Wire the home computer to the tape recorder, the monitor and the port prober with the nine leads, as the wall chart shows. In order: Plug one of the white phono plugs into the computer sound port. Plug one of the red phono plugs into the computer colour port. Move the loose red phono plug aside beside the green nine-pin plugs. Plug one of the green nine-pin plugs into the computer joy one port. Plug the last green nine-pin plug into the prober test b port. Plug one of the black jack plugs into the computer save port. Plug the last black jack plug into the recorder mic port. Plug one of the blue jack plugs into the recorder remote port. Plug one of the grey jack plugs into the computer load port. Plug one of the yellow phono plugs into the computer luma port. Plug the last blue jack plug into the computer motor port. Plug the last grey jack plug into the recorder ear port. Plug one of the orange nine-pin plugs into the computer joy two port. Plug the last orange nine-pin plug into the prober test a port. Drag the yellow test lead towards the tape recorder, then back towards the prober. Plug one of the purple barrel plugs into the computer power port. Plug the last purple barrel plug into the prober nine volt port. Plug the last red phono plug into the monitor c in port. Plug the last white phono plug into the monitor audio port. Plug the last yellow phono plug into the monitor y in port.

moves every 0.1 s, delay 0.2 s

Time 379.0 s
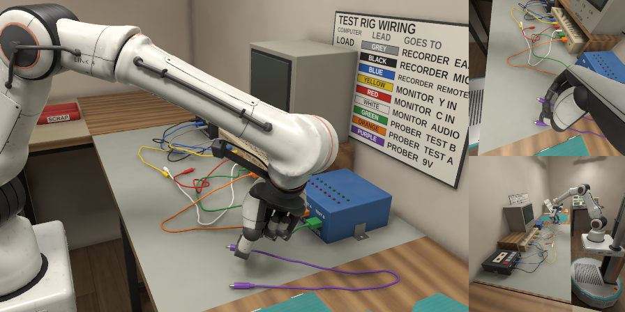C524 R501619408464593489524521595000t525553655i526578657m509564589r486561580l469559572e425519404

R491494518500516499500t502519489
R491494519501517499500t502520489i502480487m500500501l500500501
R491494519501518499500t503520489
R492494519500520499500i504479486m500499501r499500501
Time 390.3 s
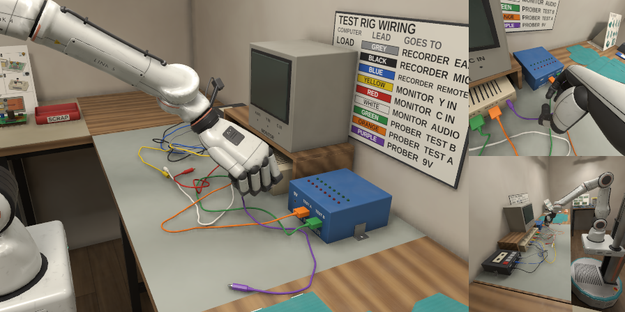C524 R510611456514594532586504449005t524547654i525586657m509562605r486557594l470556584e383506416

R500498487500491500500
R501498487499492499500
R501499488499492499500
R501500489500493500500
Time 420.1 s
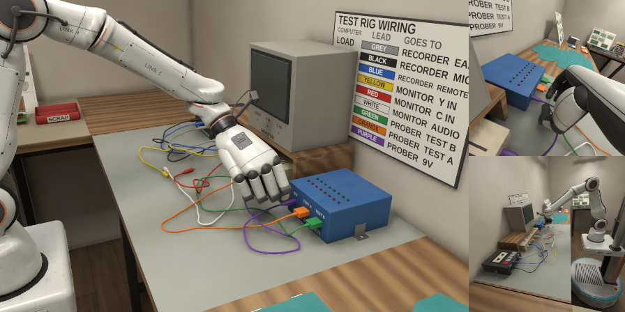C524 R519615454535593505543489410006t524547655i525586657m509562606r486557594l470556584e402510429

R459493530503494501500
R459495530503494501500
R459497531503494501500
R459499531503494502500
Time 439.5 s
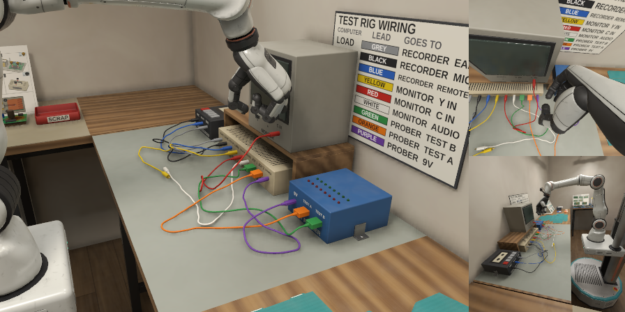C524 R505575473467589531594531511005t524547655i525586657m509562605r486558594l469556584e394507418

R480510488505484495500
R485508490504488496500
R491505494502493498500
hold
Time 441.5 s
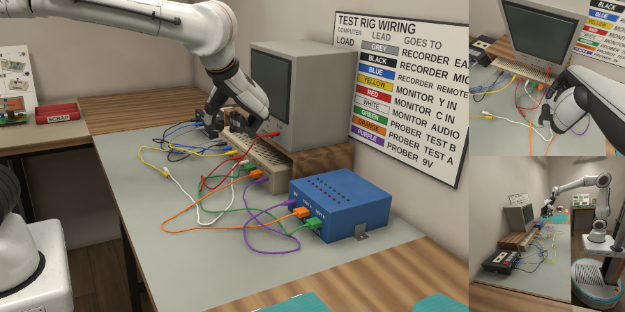C524 R490582471466589529589521541005t524547655i525586657m509562605r486558594l469556584e380506423

B477557500
B476558501
B478554501
B480548500
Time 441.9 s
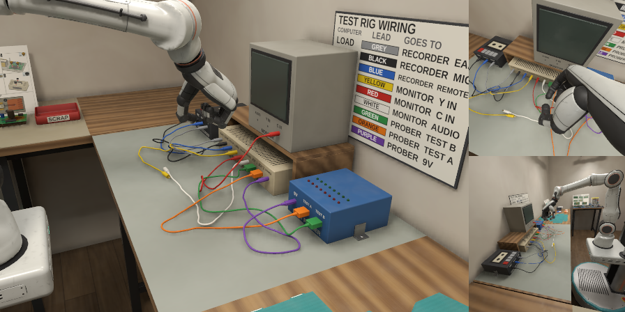C524 R471581489466589529589521541005t524547655i525586657m509562605r486558594l469556584e361506440

B483541500
B488530500
B493517500
hold
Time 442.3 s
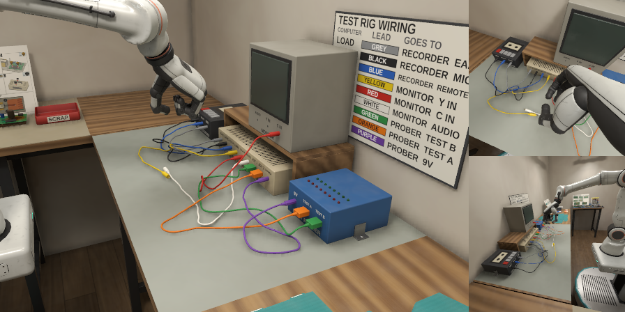C524 R455581504466590529589520541005t524547655i525586657m509562605r486558594l469556584e347506454

hold
hold
hold
hold
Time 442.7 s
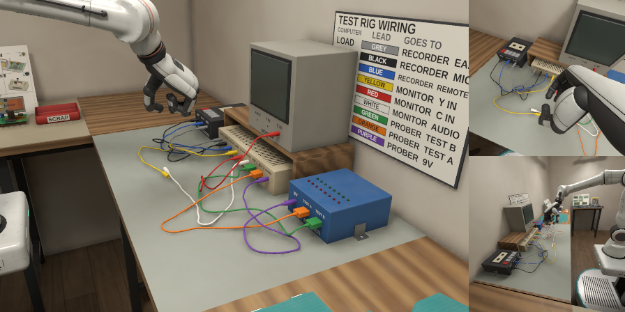C524 R454582505466590529589520541005t524547655i525586657m509562605r486558594l469556584e346506455

hold
hold
R498508495
R497518491
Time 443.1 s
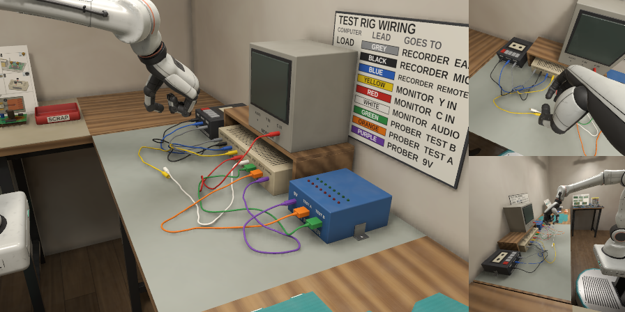C524 R454581506466590529589520541005t524547655i525586657m509562605r486558594l469556584e346506455

R497531493
R498542498
R498548502500500501500
R498547503
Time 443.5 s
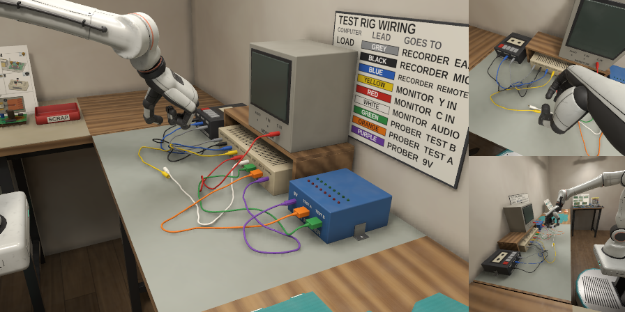C524 R453594503466589529589521541005t524547655i525586657m509562605r486558594l469556584e347506455

R499543503
R499537502500500499500
R498529501
R498522501
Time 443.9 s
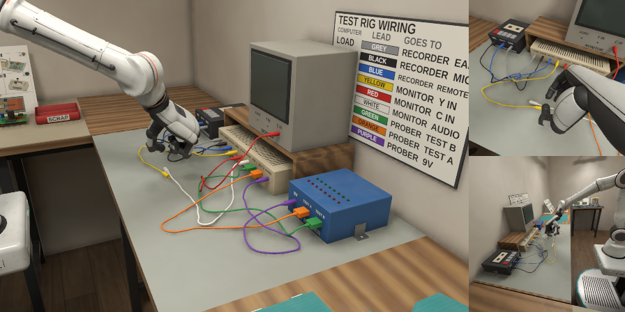C524 R452613505464589529588522542005t524547655i525586657m509562605r486558594l469556584e354507456

R499515501
R499512500
R499507500
hold
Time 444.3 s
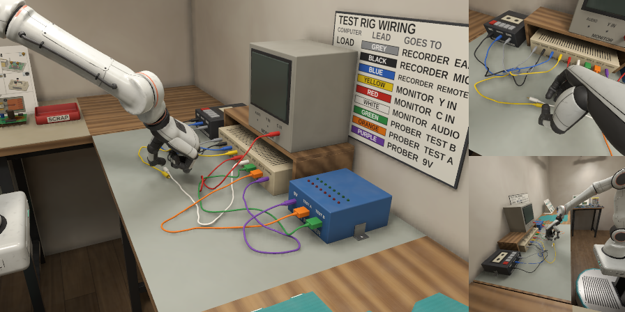C524 R452621505465589529588521542005t524547655i525586657m509562605r486558594l469556584e357508456

hold
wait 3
R500498500
hold
hold
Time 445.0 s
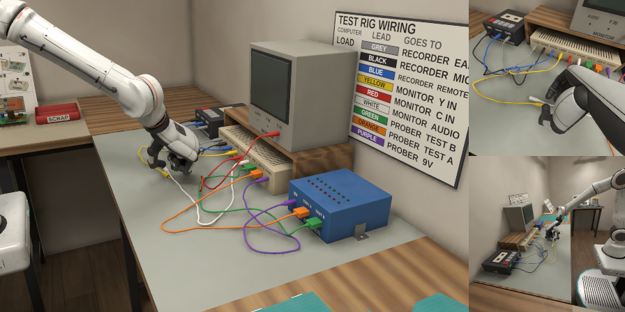C524 R452622505465589529589521541005t524547655i525586657m509562605r486558594l469556584e358508456

hold
R498501506500499500500t500499500i499501500
R495504514500498500500
R493507519500498500500
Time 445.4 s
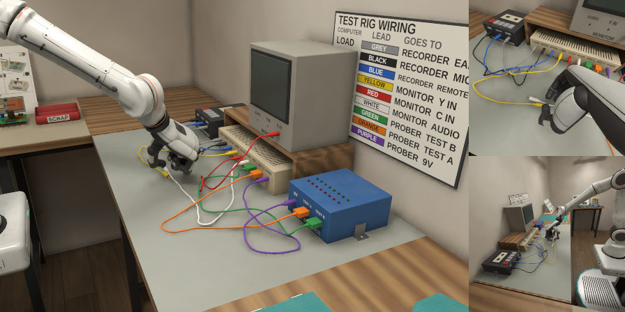C524 R452622506465589529588521542005t524547655i525586657m509562605r486558594l469556584e358508456

R493510518500498500500
R495512513i500500499
R497513507
R498511504501500500500
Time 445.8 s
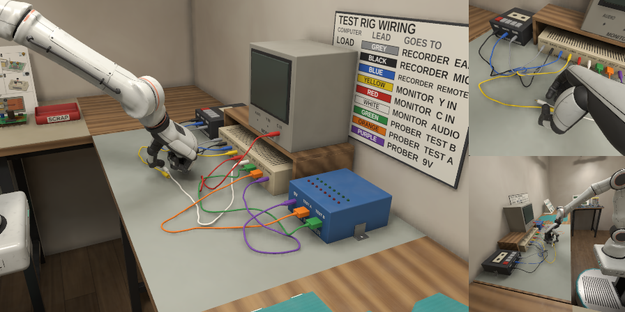C524 R449626514464589527587522544006t524546655i525586657m509562605r486558594l469556584e360509458

R498509502
hold
Ri500501501
hold
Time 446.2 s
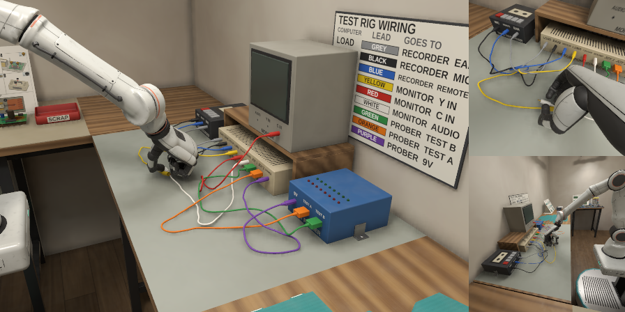C524 R449630515464589528587521545006t525547654i525586656m509562605r486558594l469556584e362509459

Ri500502501
Ri499502501
Ri499502502
Rt499502500i499499501
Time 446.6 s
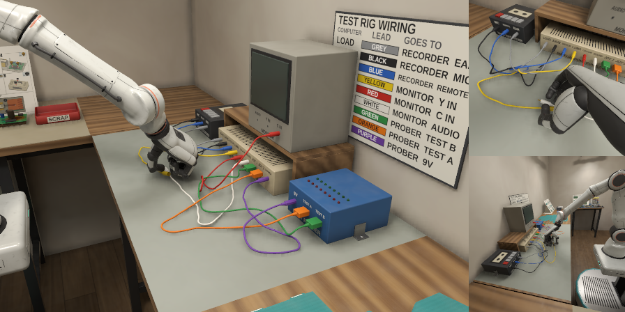C524 R449630515464589528587521544006t525547654i525586656m509562605r486558594l469556584e362509459

Rt499505500i500496501
Rt500505500
Ri501495500
R498502499t500503500i501495500
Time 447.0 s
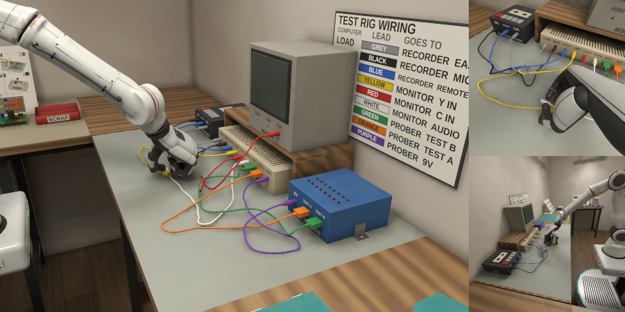C524 R449629515464589528587521544000t525551654i525583657m509562605r486558594l469556584e362509459

Ri500495500
Rt499502500i500495500
Rt500507497i501492496m500500498r500500498l501500499
Rt501516491i503484490m500500495r500500496l501501496
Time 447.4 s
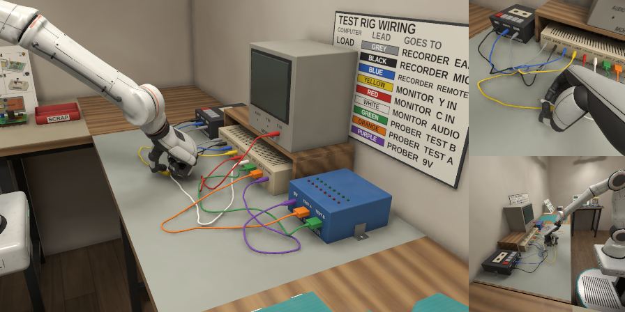C524 R449630515464589528587521544000t525552655i526579657m509562605r486558594l469556584e362509459

Rt503524486i505477484r500500496
Ri505478485m500500495r500500496l501501496
R499496499t502525486i505477485m500500496r500500496l501501497
R499491499m500500496r500500496l500501497
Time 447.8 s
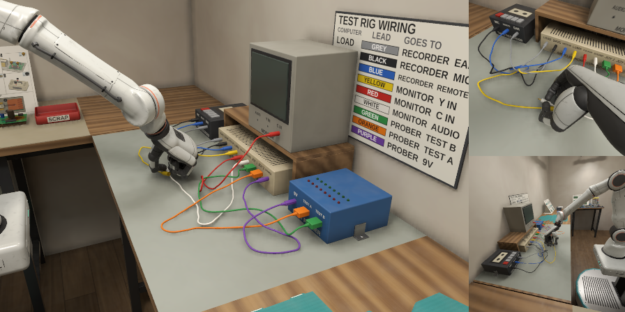C524 R449630515464589528587521544000t526553654i526578656m509562600r486558589l470557580e362509459

R500486499t502523487i504479487m500500496r499501496l500501497
R502483499t502519489i504482489m500500496r499501496l500501497
R503483499t501514492i502486492m500500496r500501496l500501497
R504485499t501511494i502489494m500500496r500501496l500501497
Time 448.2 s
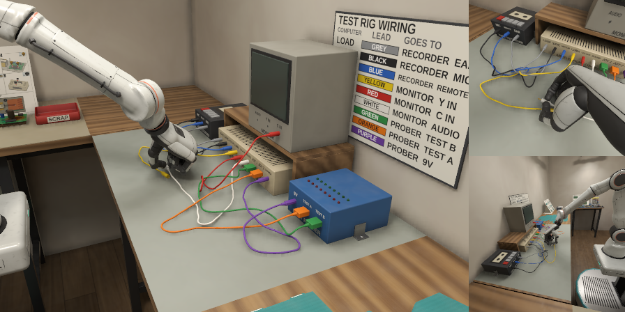C524 R449625515464589528587521544000t525554655i526578656m509562594r486558584l470558576e359509458

R503488500m500501496r500501497l500501497
R502491500r499502498
hold
R500498499
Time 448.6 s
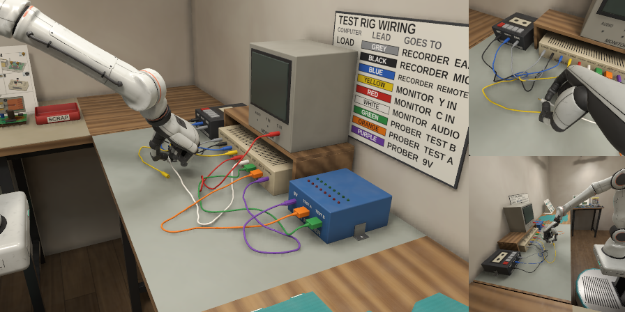C524 R451620515464589528587521544000t525553655i526578657m509563589r486559579l469560572e358508458

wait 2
R499499500
hold
R500498500
R505495499500502500500
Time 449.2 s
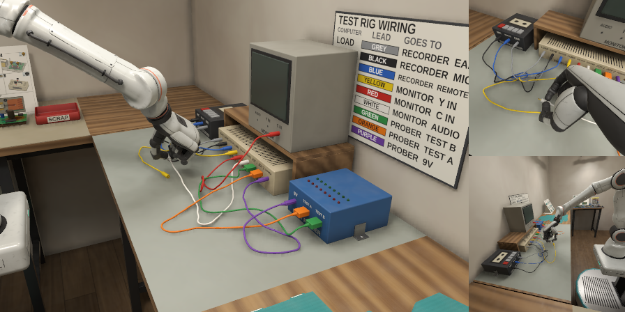C524 R451619515464589528587521545000t525553655i526578657m509563589r485560579l469560572e358508458

R511491499500505499500
R516488498499511498500
R517486498499516498500
R518484498499519497500t501513493i502488494m500501500r500501500
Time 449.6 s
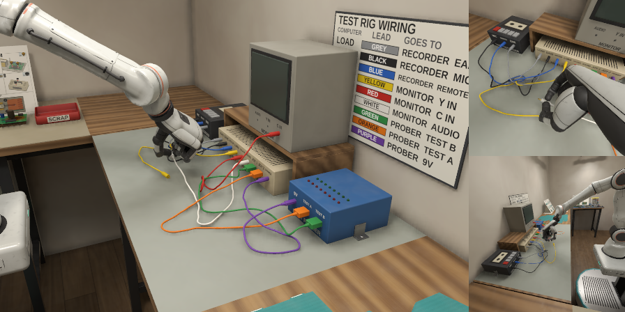C524 R455617514467589530591521537000t525553655i526578657m509563589r485560579l469560572e357508458

R517485498498519497500t501515491i503486492
R515486498498518497500t502518490i504483490
R515487499499517497500t502520489i504481489
R514489499499516497500t503522487i505479487
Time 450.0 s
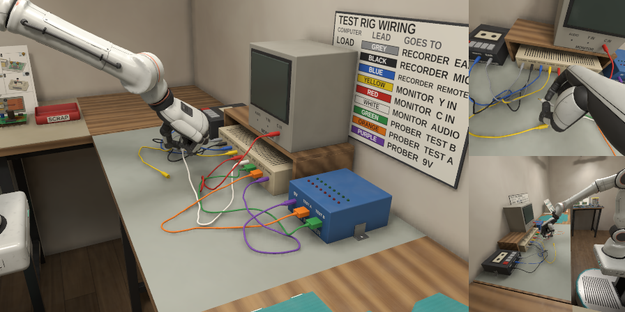C524 R464610514479591536598518510000t525553655i526578657m509564589r486561579l469560572e353507458

R513489499498515498500t503525485i505477485
R513489498498514498500
R513489499499514497500
R513490499499514497500
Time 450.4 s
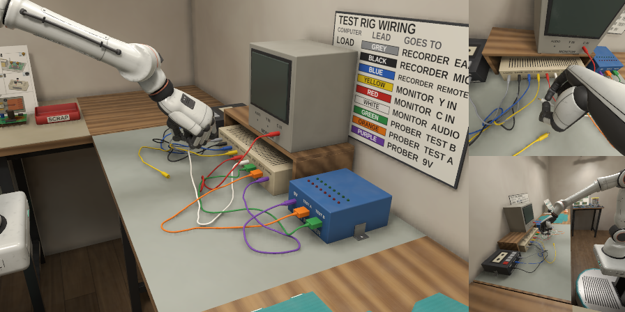C524 R470606514490592538598516487000t525554655i526578657m509564589r486561579l469560572e351507458

R514489499498515498500
R515490499498516498500
R517489499499517498500
R519488499499519498500
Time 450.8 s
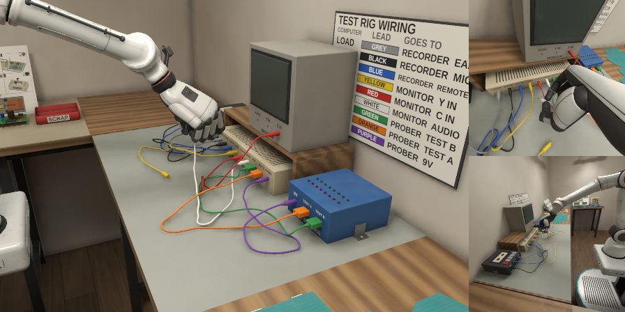C524 R477602513502593538593512466000t525554655i526578657m509564589r486561579l469560572e352507460

R522487500498522497500
R527486500497527496500
R530486501497529496500
R532488504498530496500
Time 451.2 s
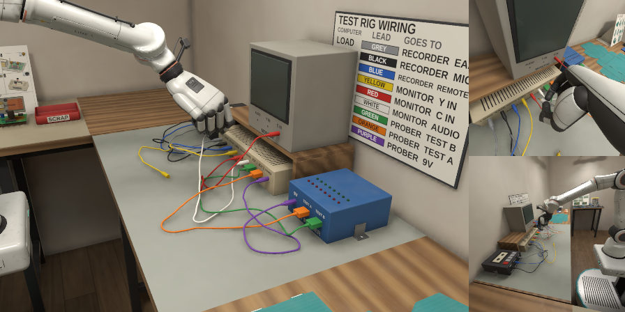C524 R488596513517593533577508437000t525554655i526578657m509564589r486561579l469560572e359509464

R530493506498527496500
R526498507498520497500
R521502507498512499500
R516503506499506499500
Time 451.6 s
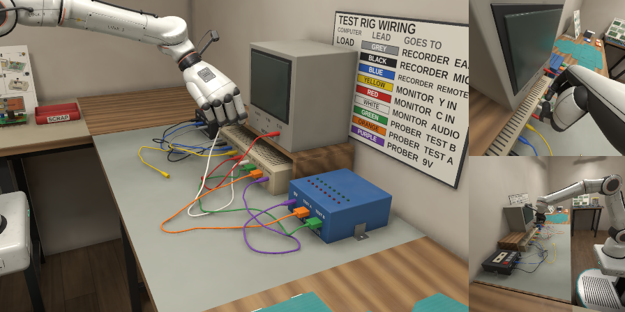C524 R502593515532592520548503412000t525554655i526578657m509564589r486561579l469560572e374516475

R512503505
R506502503
R502500500
hold
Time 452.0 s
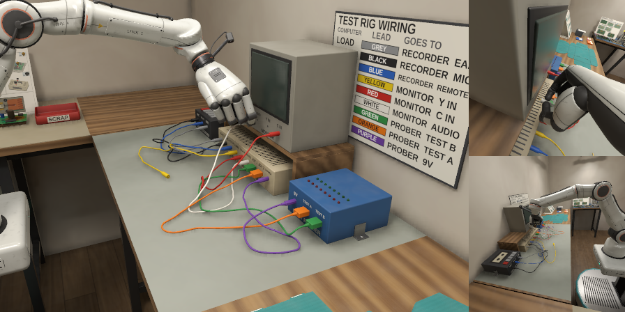C524 R508594517534593518543501410000t525554655i526578657m509564589r486561579l469560572e380521480

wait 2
R500500499
R502501500
R503501500
R503499500
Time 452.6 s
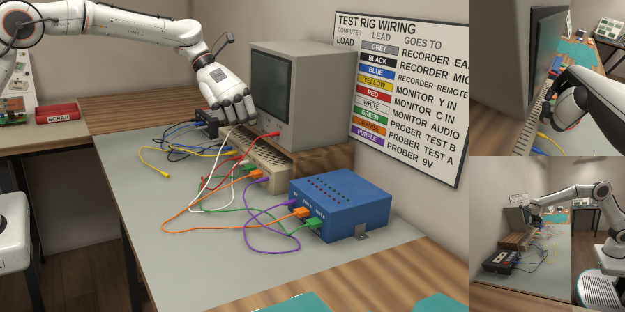C524 R508594517534592518543501410000t525554655i526578657m509564589r486561579l469560572e380521480

R502498500t503523486i504479487
R501498500t502519489i503482490m500501498r500501498l500500499
R501499500t502515491i503486492m500501497l500501498
R501499500t501512493i500490494m500501498l500500499
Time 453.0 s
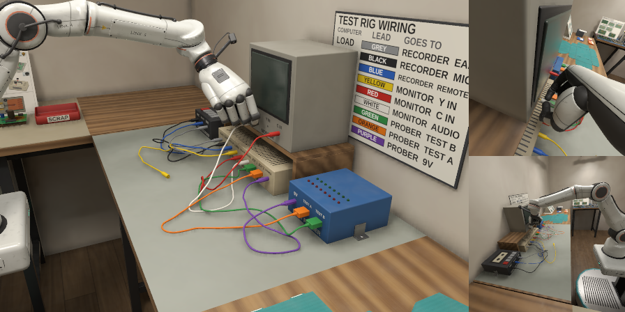C524 R509595517534592518543502410000t525554655i527578657m509564589r486561579l469560572e381522480

R501499500m500500501l501500501
R501498500t503514492i500487492m500499502r499500501
R501497500t503512494i502489495
R501497500l501499501
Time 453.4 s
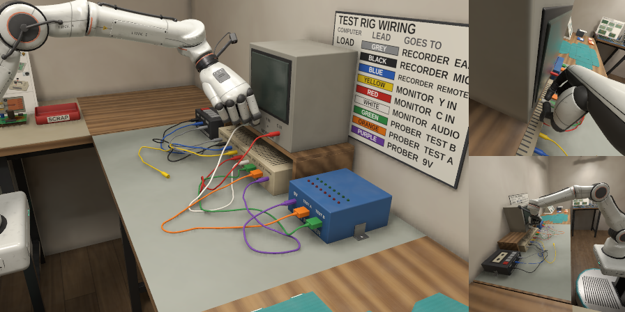C524 R510595518534592518543501410000t524554654i526578657m509565587r486562578l468560571e382522480

R501497500t503514492i502487493
R501498500t504517491i503484491m500500501
R501498500t504519489i504482489
Rt504521487i504480487
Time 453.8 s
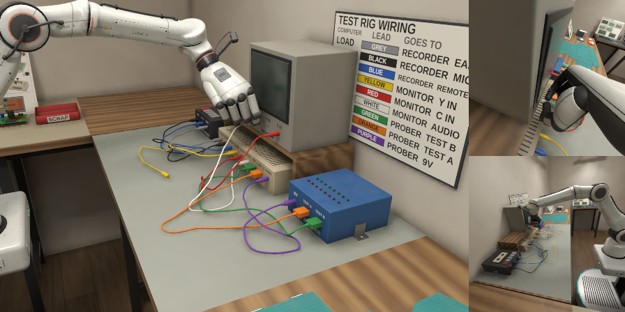C524 R510594518534592518543502410000t524554654i526578657m509564588r485561579l469559572e382523481

Rt505524486i505478486
Rt505525485i505477485
hold
hold
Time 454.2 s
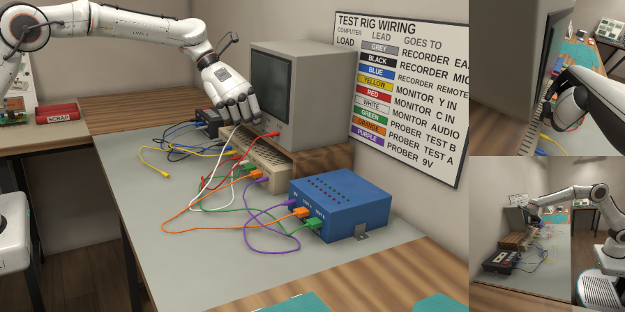C524 R511594518534592518543502410000t524554654i526578657m509564589r485561579l469559572e382523481

R501498500
hold
R501497501
R501497501
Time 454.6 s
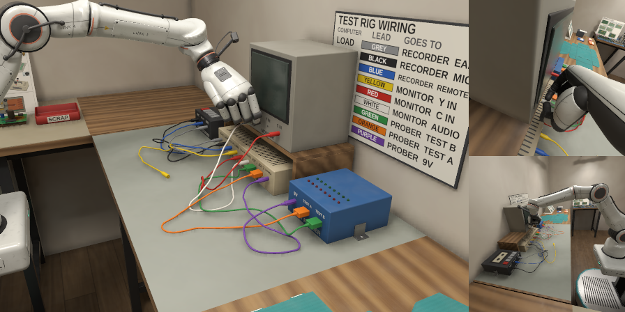C524 R511594518534593518543501410000t524554654i526578657m509564589r485561579l469559572e383523481

R501497501
hold
hold
Rt503513493i503488493
Rt499500500i500499500l500500501
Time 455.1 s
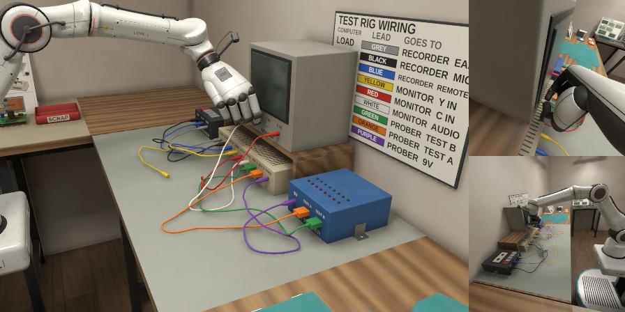C524 R511594518534593518543502410000t524554654i526578657m509564589r485561579l469559572e383523481

Rt500499500i499501500l500500501
Rt500498500i499502500l501500500
Rt501498500i500502500l501500500
Rt501497500i500503500
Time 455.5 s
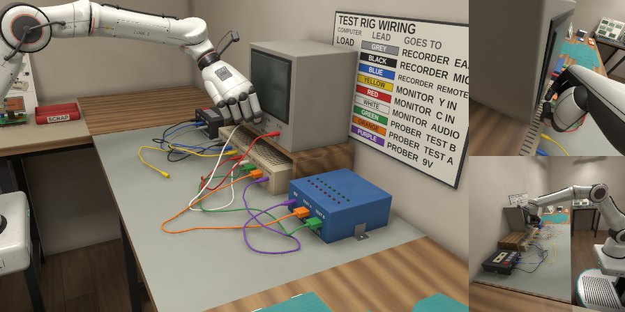C524 R511593518534592518543501410000t523553655i526580658m509564589r485561579l468559572e383523481

Rt500497500i499504500
Rt500498500m500500501r500500501
Ri500502499m500499507r500499502l500500504
Ri500500499m500497510r501497508l501497507
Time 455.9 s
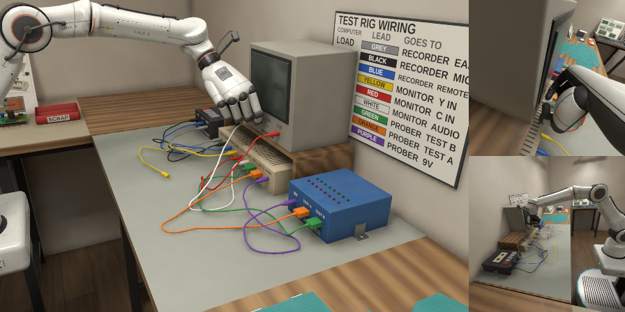C524 R511594519534592518544501410004t524549655i525584658m509564589r485561579l468559572e383524481

R498499498m500498511r500498505l502497509
R494499496501501499500m500498506r500498509l501499505
R491500495m499500503r500499507l501500502
R489501495501501499500m499501503r500498505l500500502
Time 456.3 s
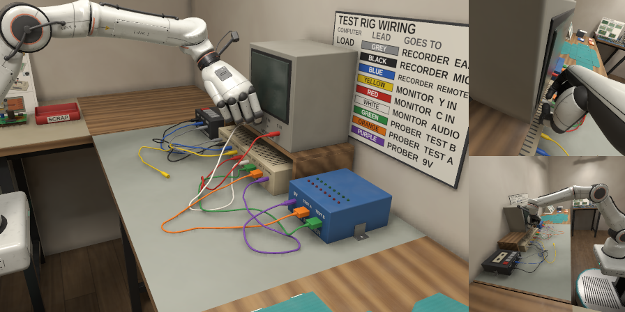C524 R510594518534592518543502410003t524549655i525585657m509561602r486558588l469557581e382523481

R490501495501501499500r500500503
R490501495501501498500m500501503l501500502
R492501496501501499500l501499501
Rl501499501
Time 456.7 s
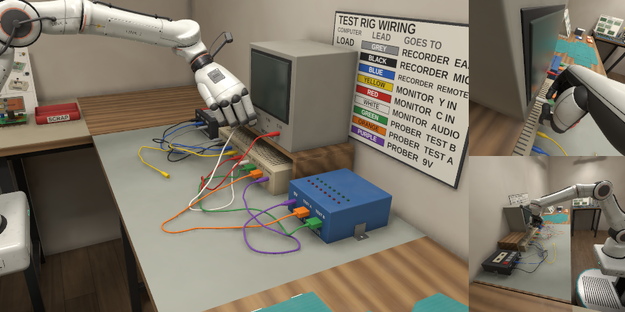C524 R507594516536591519542502409003t524549655i525585657m509561604r486557593l469556583e379520479

R499500499
hold
hold
hold
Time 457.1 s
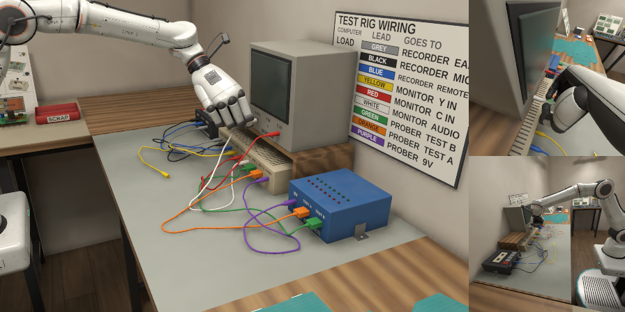C524 R506595516537591519541503409003t524549655i525585657m509562605r486557594l470556584e377519478

R500500499t501505500i501495500
R501500499
Rt500504500i500495500
Rt500503500i500495500
R499500499t500503500i501495500
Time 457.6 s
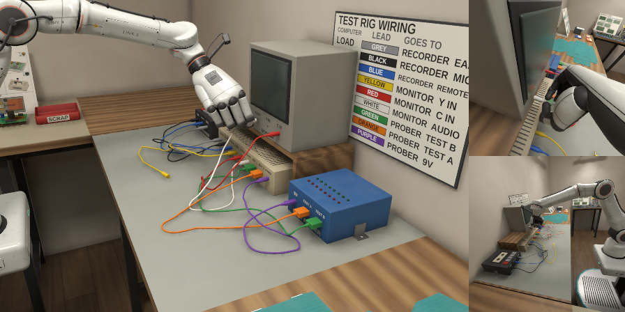C524 R506595516537591519541503409000t525554655i526580657m509562605r486557594l470556584e378519478

Rt500503500i501495500
R501498500t500502499i500496498
R503496502t500504498i500495497m500500498r500500498l500500499
R505497502i501494497m500500497r500500497l500500498
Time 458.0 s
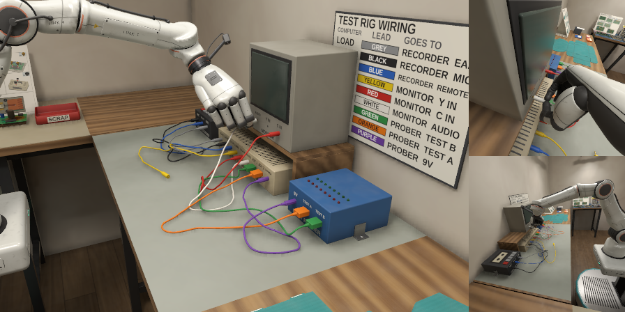C524 R506595516537591519541503409000t524555655i526577658m509562605r486557594l470556584e377519478

R506497503t501505498i501494497m500500496r500500496l500501497
R507497504t502506497i501493496m500500496r500501496l501501497
R507497504
R509497504t505507497i502492496m500500498r500501498
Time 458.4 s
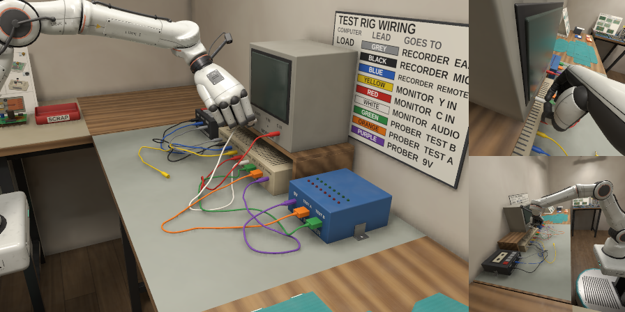C524 R507595516536591519541503409000t520555655i526577658m509562601r486558590l470556581e379520479

R509497504
R506499503t506509496i502491495m500500498r500500498l500500499
hold
R506499503t506510496i502489494m500500498l500500498
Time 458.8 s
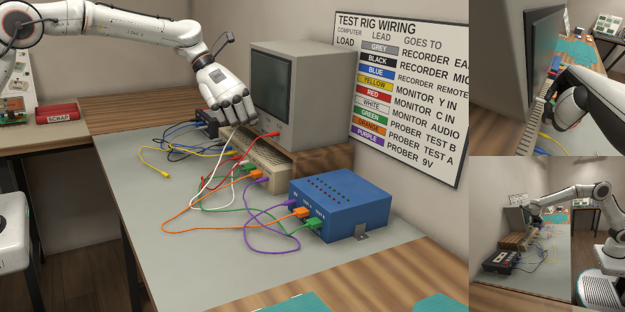C524 R508594517537591519541503409000t519555654i526577658m509562598r486558587l470557579e380521480

hold
Rt506511496i502488494r500501498
hold
Rt506512495i502487493m500500499l501501499
R507499504
R508499504t507513494i503486492m500501498r499501499
R508499504
Rt507514493i503485491m500500498r500500498l500500499
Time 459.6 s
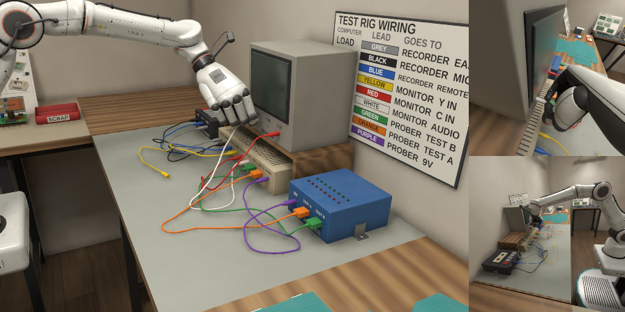C524 R509594517537591519540503409000t519555654i526577658m509563595r486559585l470558577e380521480

hold
Rt508515493i503484491m500500499l500500499
hold
Rt508516492i503483490m500500499r499501499l501501499
hold
Rt509517492i501481489m500500498r500501498l500500499
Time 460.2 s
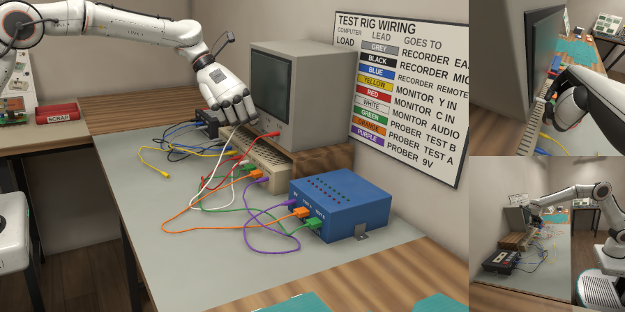C524 R509594517537591519540503408000t518555654i528578658m509563593r486559583l469558576e381522480

hold
Rt511518491i501480487m500501499l500500499
R504502502
R504504501t512519491i504479487m500501499r499501499l501501499
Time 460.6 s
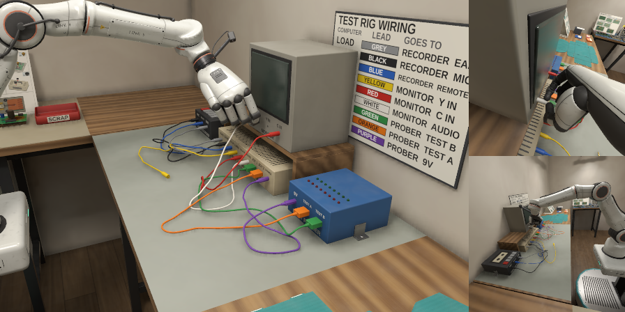C524 R509594517537591519540503409000t515556653i527578658m509563591r486560582l469558574e381522480

R504504500
Rt512521490i505479486m500500499r500501499
R505504501
R505503502
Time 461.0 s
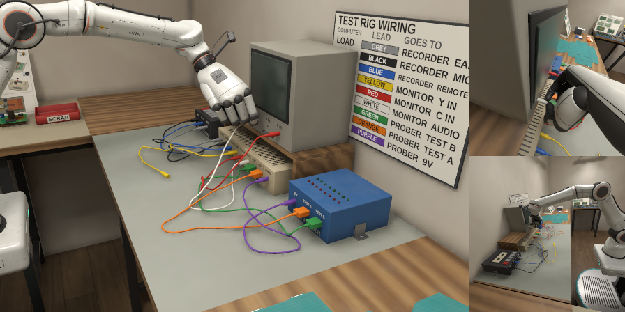C524 R509594517537591519541503409000t515556653i526577658m509564590r485561581l469559573e381522480

R506503502
R507503503
hold
hold
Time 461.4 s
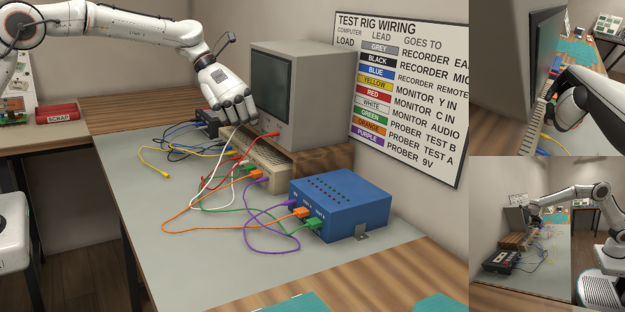C524 R510594517537591519540503409000t515556653i526577657m509564590r486561580l469559573e381522480

hold
R505502501t512518492i504481488
R502501500t510509496i502491493m500499506r500499502l501499502
R500500500t508498500i500503498m500496509r500498507l501498506
R499499499t507494501i499507499m499499508r500497511l501497510
Rt509493502i499507500m499500504
